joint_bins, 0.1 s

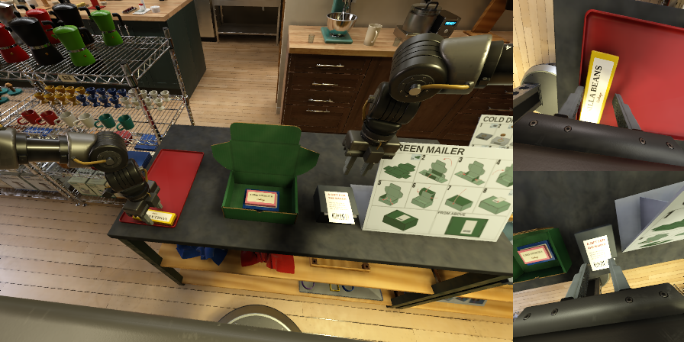R joints 113 29 -117 105 -70 15 -16, 520 -230 221, 0 0 -100, 0 -100 0, 35. L joints 89 54 -122 108 -60 -9 47, 431 391 23, -1 0 -100, 100 -8 -1, 54. Torso joints 764. Base. Camera 125 7 656, 64 6 -76, 10 -100 0

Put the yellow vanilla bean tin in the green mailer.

128 128 128 128 128 128 128 82 128 128 128 128 128 128 128 34 128 128 128 128
